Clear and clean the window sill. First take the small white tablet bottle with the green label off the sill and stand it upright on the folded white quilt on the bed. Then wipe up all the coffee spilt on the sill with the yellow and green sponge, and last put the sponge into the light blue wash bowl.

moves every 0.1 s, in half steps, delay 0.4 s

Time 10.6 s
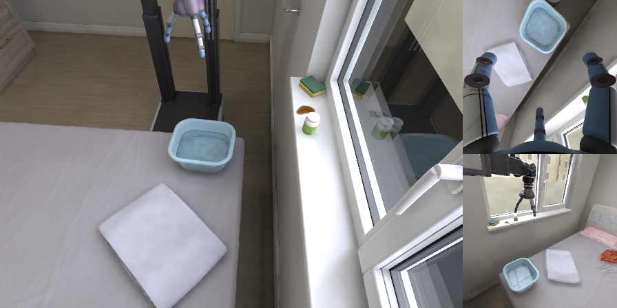C552 R473620458500600500600500492142t500418647i571541647m429541647e466558482

hold
R515500493500496500500t500506500i495497500m505497500
R538500486497488499500t500512500i490494500m510494500
R568500473496480498500t500511500i490494500m510494500
R595500463495472496500t500509499i491495499m509495499
R612500457495466496500t500506500i491495500m509495500
R619500453495464496500t500505500i490495500m510495500
R621500452494464494500t500506500i490494500m510494500
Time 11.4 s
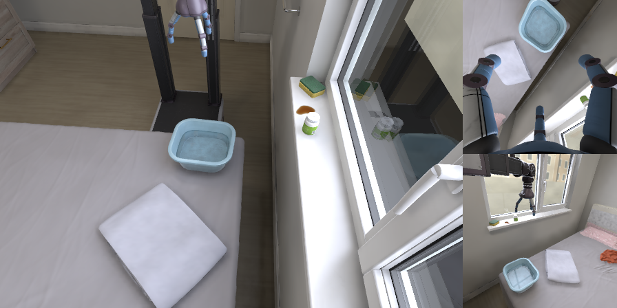C552 R477620457500600499600500496130t500427647i563536647m437536647e468558481

R622498454494464494500t500507500i490494500m510494500
R622498454494464494500t500508500i496498500m504498500
R621498452494462494500t500508500i496498500m504498500
R622498451494462494500t500508500i498499500m502499500
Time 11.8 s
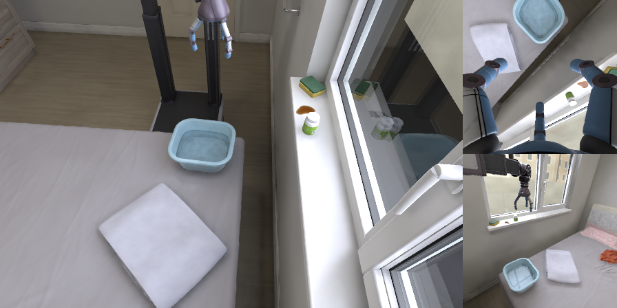C552 R495620450502600497599498515108t500435647i552530647m448530647e481558476

R621498452496464493500t500503500i489494499m511494499
R622498454496464493500t500498500i499499500m501499500
R621498452496464493500t500502500
R621498452496462493500
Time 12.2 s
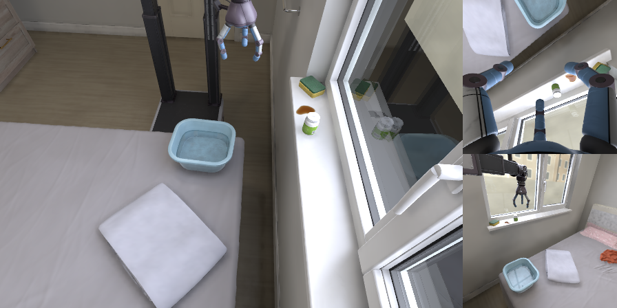C552 R515620442506600495593496536091t500445647i545526647m455526647e497558468

R621498452498464492500t500503500
R621498452498464492500
R621498452498464492500
R617496454498464492500
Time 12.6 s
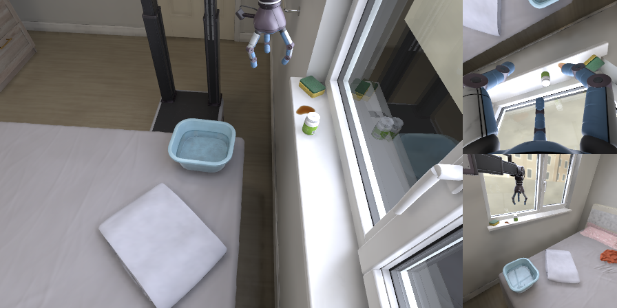C552 R536620434511599494584494555085t500447647i542525647m458525647e514558460

R611496455498466492500
R594498461499470494500
R576498470500476496500
R550498481501486497500
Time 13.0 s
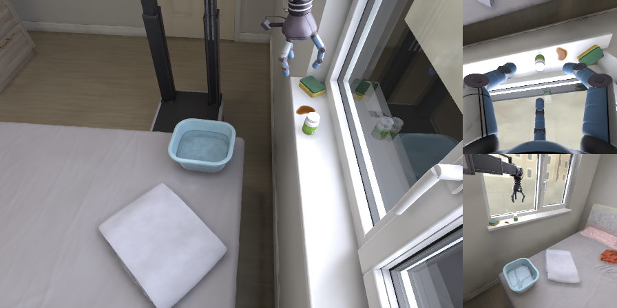C552 R556619426516599496570492571085t500449647i543525647m457525647e530558450

hold
hold
hold
R503500501
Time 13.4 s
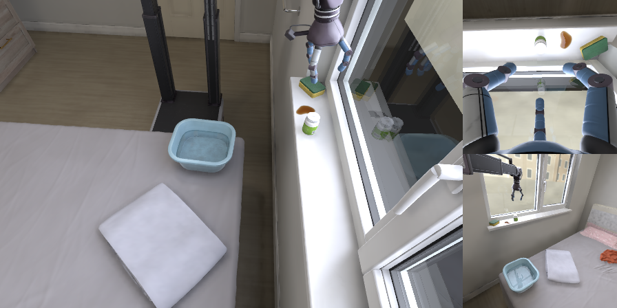C552 R572619420520598498557490582085t500449647i543525647m457525647e544558442

R515500502
R526500505
R526500505
hold
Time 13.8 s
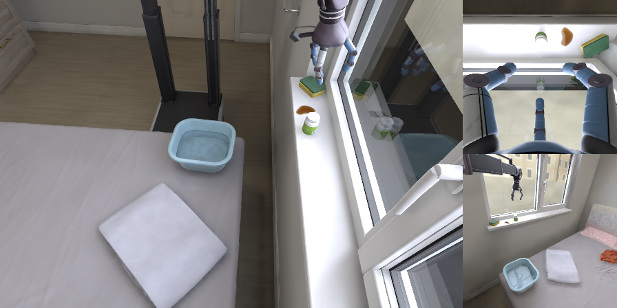C552 R574619419520598499555490583085t500449647i543525647m457525647e546558440

hold
hold
hold
R500502500
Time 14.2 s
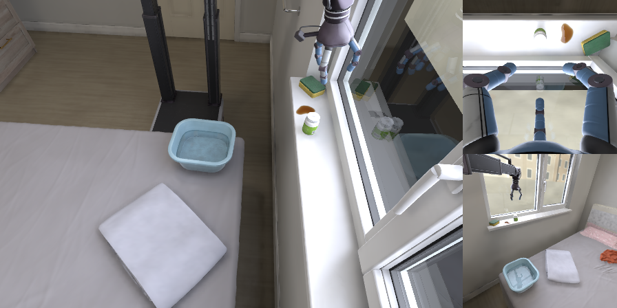C552 R577619420520598499555490583085t500449647i543525647m457525647e549558440

R500508500e497510499
R497520499e497520499
R497534499e497534499
R500546500e498546501
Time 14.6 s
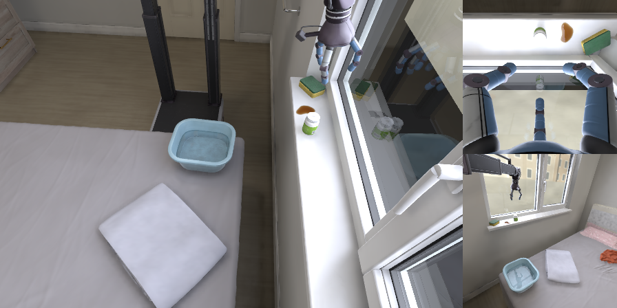C552 R578619420520598499555490583085t500449647i543525647m457525647e550558440

R500558500e503552501
R500568500e504556500
R500570500e503558501
R500570500e503558501
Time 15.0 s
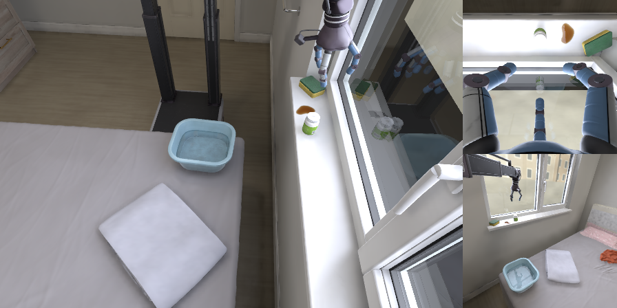C552 R577622420520598499555490583085t500449647i543525647m457525647e550561440

R500570500e500558500
R500572500e500558500
R500570500e500558500
R500570500e500558500
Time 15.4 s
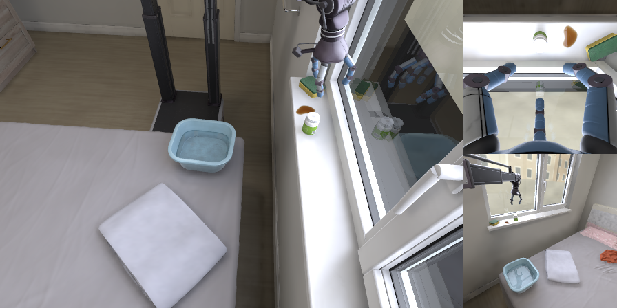C552 R577632420519598499556490583085t500449647i543525647m457525647e550570440

R500570500e498558501
R500568500e498558501
R500570500e500558500
R500570500e498558501
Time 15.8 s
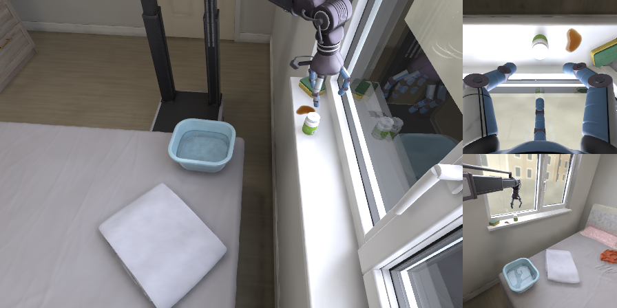C552 R577642420519598499556490583085t500449647i543525647m457525647e550580440

R499570498e500558500
R499570498e498558501
R498570501e498558501
R498568501e498558501
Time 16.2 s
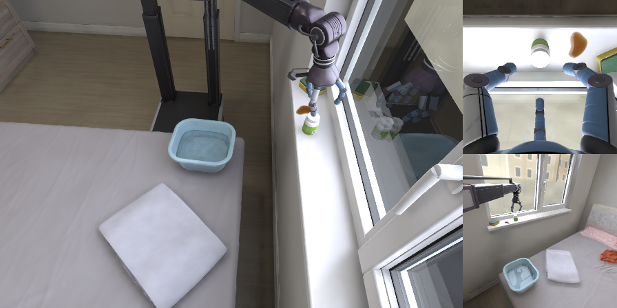C552 R578652420519598499556490583085t500449647i543525647m457525647e550590440

R500568500e498558501
R500566500e497558499
R500558500e496558500
R500546500e494546501
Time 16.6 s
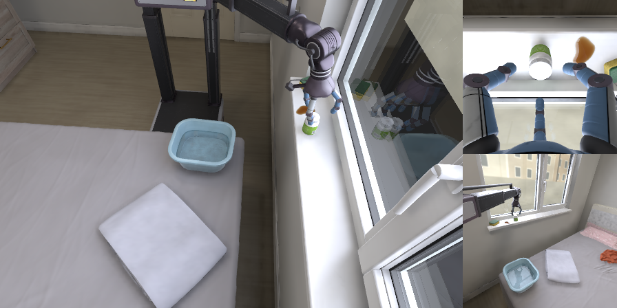C552 R577662420519598499556490583085t500449647i543525647m457525647e550600440

R500528500e496530500
hold
hold
hold
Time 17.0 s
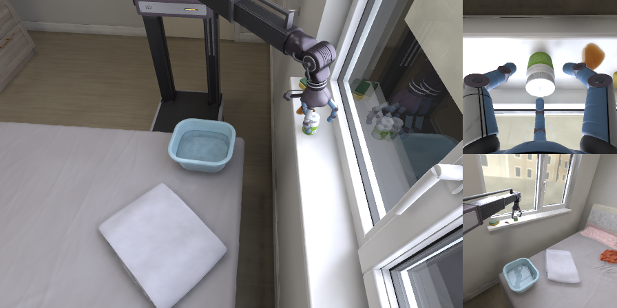C552 R577672420520598499555490583085t500449647i543525647m457525647e550610440

R494500501t500502500i498499500m502499500
R489500502t500505500i496498500m504498500
R489500502
Rt500505500i496498500m504498500
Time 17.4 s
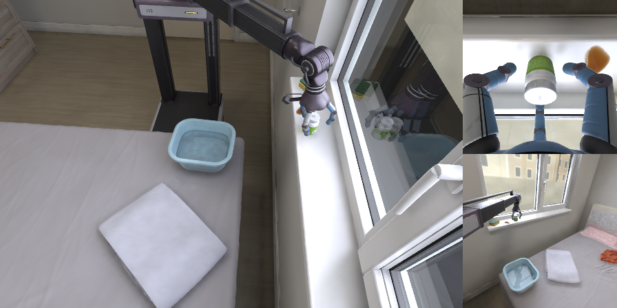C552 R577674420520598499555490583085t500449647i543525647m457525647e550614440

Rt500505500i496497500m504497500
Rt500505500i496497500m504497500
Rt500505500i496497500m504497500
Rt500505500i495498500m505498500
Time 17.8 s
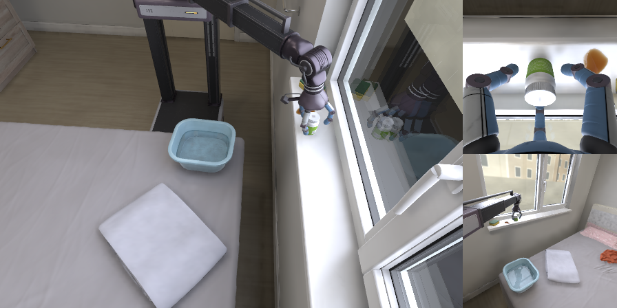C552 R576674420520598499555490583077t500453647i540523647m460523647e549614441

Rt500505500i495498500m505498500
Rt500506500i495498500m505498500
Rt500506500i495497500m505497500
Rt500506500i495497500m505497500
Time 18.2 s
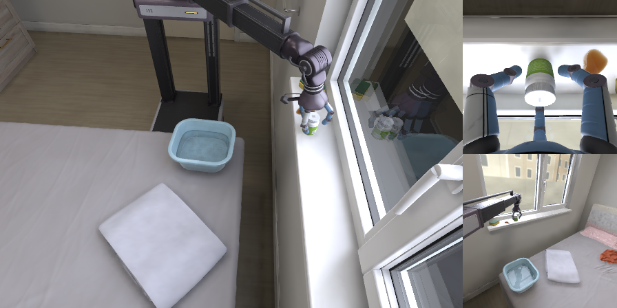C552 R576674420520598499555490583066t500459647i536520647m464520647e548614441

Rt500506500i495497500m505497500
Rt500506500i495497500m505497500
Rt500506500i495497500m505497500
Rt500502499i498498499m502499499
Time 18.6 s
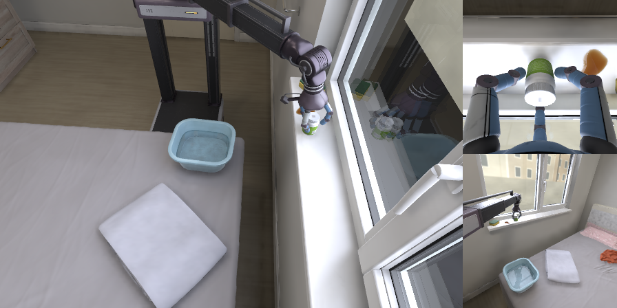C552 R576674420520598499555490583053t500466647i530518647m470518647e549614441

Rt500505498i493495497m506496497
Rt500509496i488492495m511493495
Rt500511496i486492495m513492495
hold
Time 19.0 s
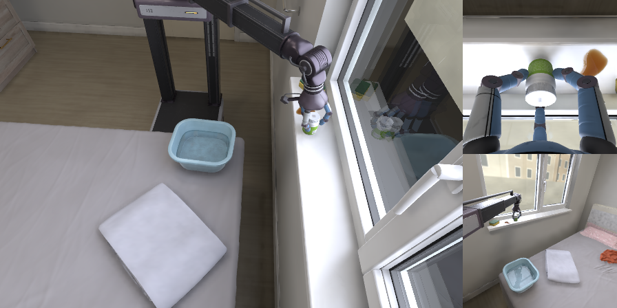C552 R576674420520598499555490583045t500471648i527516648m473516647e549614441

Ri487492495m512493496
hold
R500496500
R500484500e498486501
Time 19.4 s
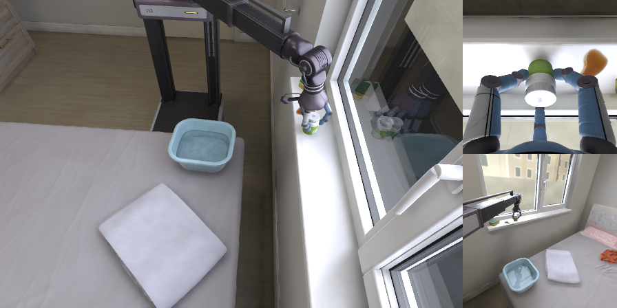C552 R576674420520598499555490583043t500471646i527516647m475515646e549614441

R500472500e498472501
R498466501e498468501
R498474501e498476501
hold
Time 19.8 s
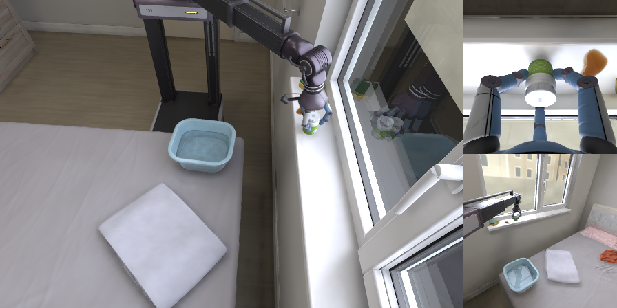C552 R576674420520598499555490583043t500471646i527516647m475515646e549614441

hold
hold
R475500490499506498500
R449500477499514498500
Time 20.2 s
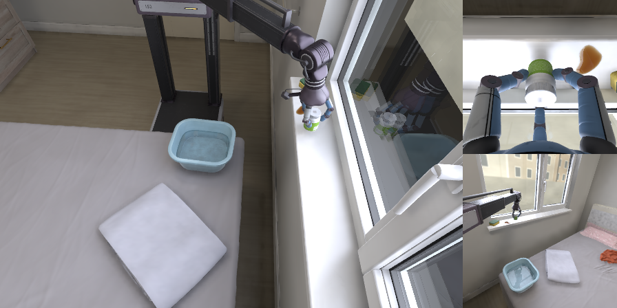C552 R576669420520598499555490583043t500471646i527516647m475515646e548609441

R414500463500524500500
R393500455500532500500
R380500449500536500500
R374500448500536500500
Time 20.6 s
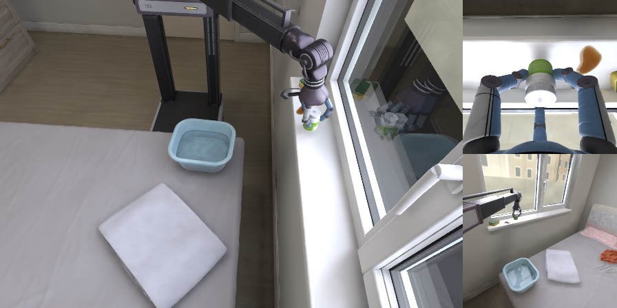C552 R574669419521598498557490582043t500471646i527516647m475515646e548609441

R373500446500536500500
R373500446500536500500i487491495m512494496
R373500446500538500500
R373500446500538500500
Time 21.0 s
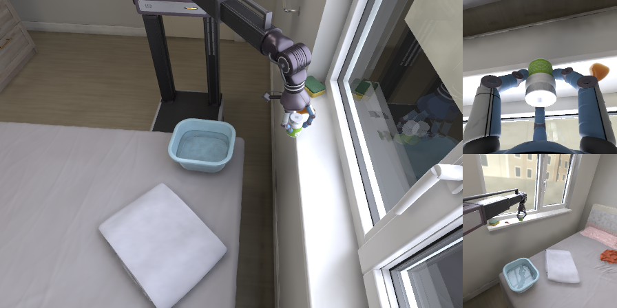C552 R557669412520598495570489570043t500471646i527516647m475515646e534609437

R374500448498538501500
R374500448498538501500
R374500448498538501500
R373500446500536500500
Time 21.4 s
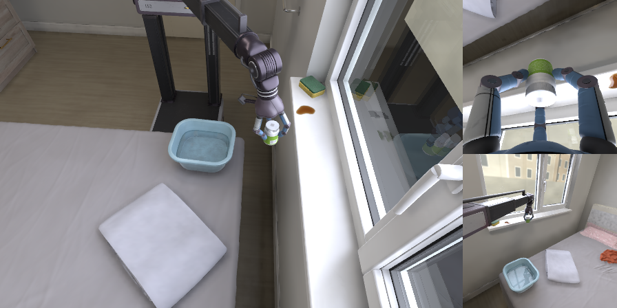C552 R536669403519598491583489554043t500471646i527515647m475515646e515609431

R373500446500536500500
R373500446500536500500
R374500448501538502500
R374500448501538502500
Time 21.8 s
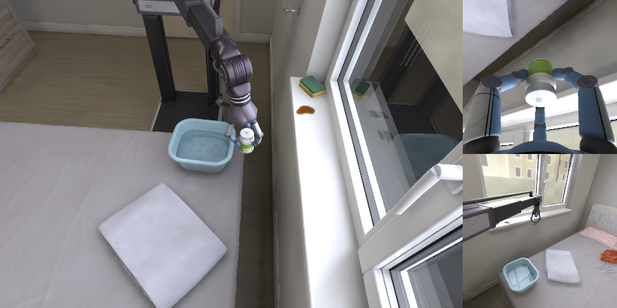C552 R515669394516598486593490534043t500471646i527515647m475515646e498609426

R376500447500538500500
R375500445500538500500
R373500446498536501500
R373500446498536501500
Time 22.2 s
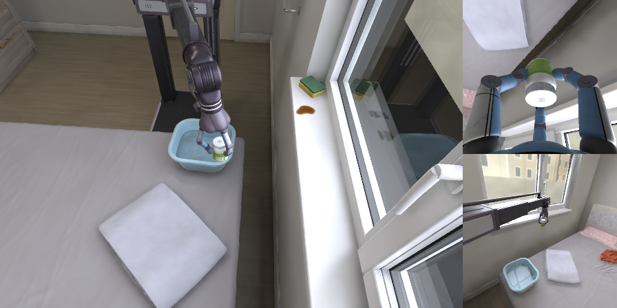C552 R494669385513598484598489514043t500471646i527515647m475515646e481609420

R374500448500536500500
R374500448500538500500
R373500446500538500500
R376500447500538500500
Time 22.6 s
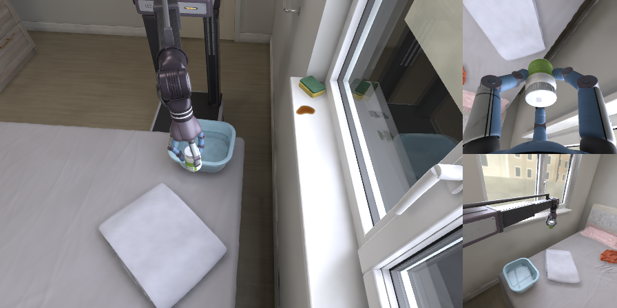C552 R473669376509598481599490493043t500471646i527515647m475515646e465609413

R382500448500536500500
R389500453499532503500
R409500462499526503500
R433500471498520501500
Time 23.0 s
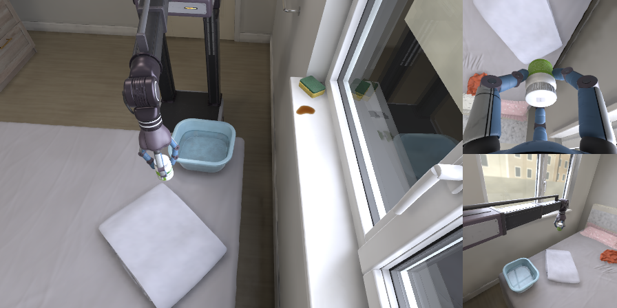C552 R451669367505598480595489471043t500471646i527515647m475515646e448609405

R459500483500512500500
R480500491500506500500
hold
hold
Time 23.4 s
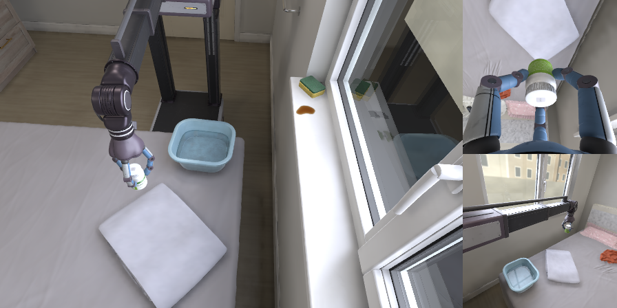C552 R434669359501598479589490455043t500471646i527515647m475515646e434609397

hold
R501502502
R501506502
R500514500e500514500
